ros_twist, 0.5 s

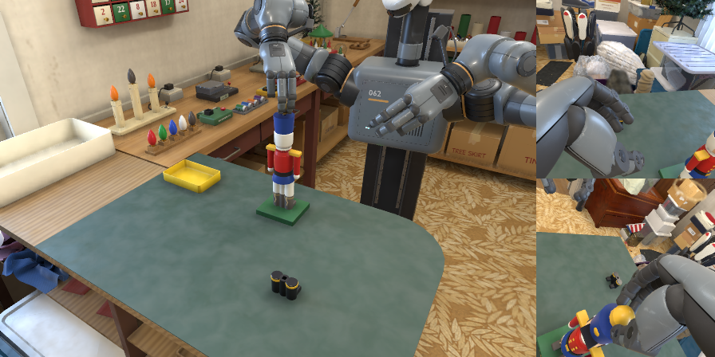R 482 -206 297, 0 1 -100, 86 51 0, 22, tips 16 28 123, 25 67 124, 6 66 124, -14 43 56. L 507 20 303, -7 -70 -71, -99 10 -1, 36, tips 17 -21 124, 26 -73 125, 6 -73 125, -13 -40 67. Camera 1259 127 604, -77 -38 -51, -43 90 -1

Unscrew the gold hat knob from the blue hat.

right_twist: {linear: {x: 0.000, y: -0.001, z: 0.005}, angular: {x: 0.00, y: 0.00, z: 0.00}}
right_gripper: {position: 0.007}
right_thumb: {thumb_x: 0.000, thumb_y: 0.000, thumb_z: 0.000}
right_index: {index_x: 0.000, index_y: 0.000, index_z: 0.000}
right_middle: {middle_x: 0.000, middle_y: 0.000, middle_z: 0.000}
right_ring: {ring_x: 0.000, ring_y: 0.000, ring_z: 0.000}
left_twist: {linear: {x: 0.000, y: 0.000, z: 0.000}, angular: {x: 0.00, y: 0.00, z: 0.00}}
left_gripper: {position: 0.036}
left_thumb: {thumb_x: 0.000, thumb_y: 0.000, thumb_z: 0.000}
left_index: {index_x: 0.000, index_y: 0.000, index_z: 0.000}
left_middle: {middle_x: 0.000, middle_y: 0.000, middle_z: 0.000}
left_ring: {ring_x: 0.000, ring_y: 0.000, ring_z: 0.000}
